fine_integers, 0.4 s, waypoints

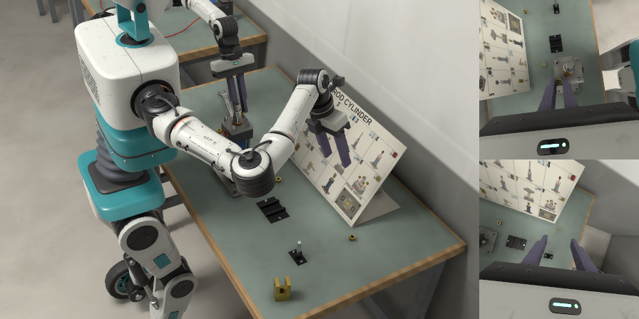R 466 -408 307, 31 -13 -94, 17 -97 19, 60. L 371 -29 250, 1 -37 -93, -100 0 0, 16. Base. Camera -292 -1310 1278, 35 68 -65, 89 -45 1
46569,-40841,30738,29322,2937,4558,6032,37079,-2900,25012,20162,-20110,3956,1581,0,0,0

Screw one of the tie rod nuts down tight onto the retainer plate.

46568,-40834,30741,29321,2940,4559,6032,37076,-2947,25120,20451,-20389,3437,3081,-10,4,-2
